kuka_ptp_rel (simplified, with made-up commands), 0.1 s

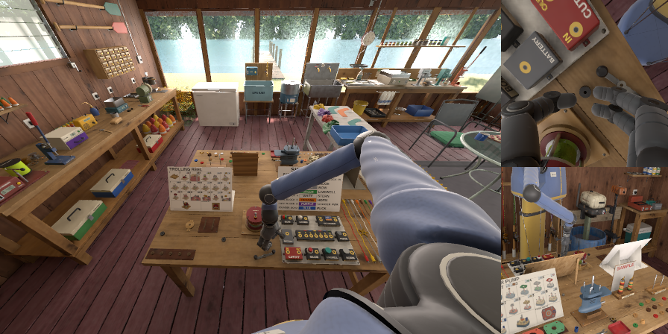R joints 77 49 -120 116 -62 -26 40, 521 -308 30, -1 -9 -100, -43 90 -7, 24, tips 0 -24 159, 15 22 160, -15 23 160. Torso joints 923. Base. Camera 136 -39 937, 72 -28 -63, -37 -93 0

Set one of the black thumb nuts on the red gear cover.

PTP_REL {A1 -0.71, A2 -0.14, A3 -0.03, A4 -0.76, A5 0.68, A6 -0.28, A7 -0.69}
GRIP(23.8)
